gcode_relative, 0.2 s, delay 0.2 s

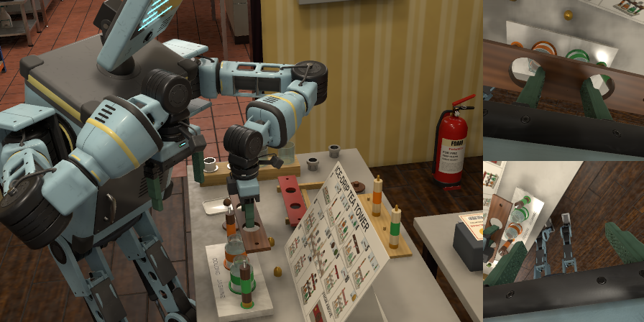R 400 -166 434, 0 0 -100, 0 -100 0, 110. L 351 104 201, 0 0 -100, 73 -68 0, 48. Base. Camera 1149 -885 1055, -55 68 -48, 79 61 -6

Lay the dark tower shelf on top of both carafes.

T2 G91 G1 X-8.3 Y-8.4 Z-5.3 A0.0 B0.0 C0.0 S39.9
